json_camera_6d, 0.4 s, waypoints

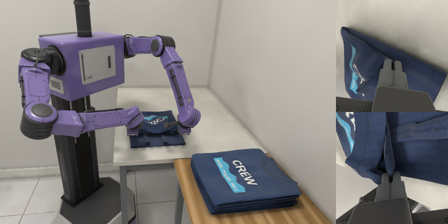R -170 86 1139, -14 32 94, 6 95 -32, 5. L 61 86 1175, -13 33 93, 6 94 -33, 4. Base. Camera 638, 6 -90 -44
{"right": {"position": [-0.170, 0.086, 1.139], "rotation": [0.989, -0.011, 0.147, 0.058, 0.946, -0.318], "gripper": 0.005}, "left": {"position": [0.061, 0.086, 1.175], "rotation": [0.989, -0.010, 0.146, 0.058, 0.943, -0.329], "gripper": 0.004}, "base": [0.000, 0.000, 0.000]}

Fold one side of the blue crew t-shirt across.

{"right": {"position": [-0.164, 0.090, 1.130], "rotation": [0.989, -0.011, 0.148, 0.058, 0.947, -0.317], "gripper": 0.007}, "left": {"position": [0.065, 0.086, 1.176], "rotation": [0.989, -0.012, 0.145, 0.058, 0.946, -0.320], "gripper": 0.000}, "base": [0.000, 0.000, 0.000]}
